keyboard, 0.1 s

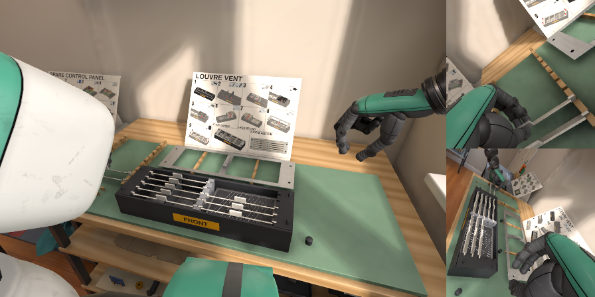R 240 237 373, -13 98 13, -74 -19 64, 15, tips 15 32 124, 23 61 125, 6 62 125, -10 41 66, -21 39 60. L -393 442 622, 3 99 10, -28 10 -96, 0, tips 15 -39 124, 24 -54 125, 6 -54 125, -10 -40 64, -21 -39 58. Base. Camera 499, -1 52 85, 100 1 0

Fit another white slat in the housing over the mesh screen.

L> r13 ring 0 0 -2 little 0 -1 -1
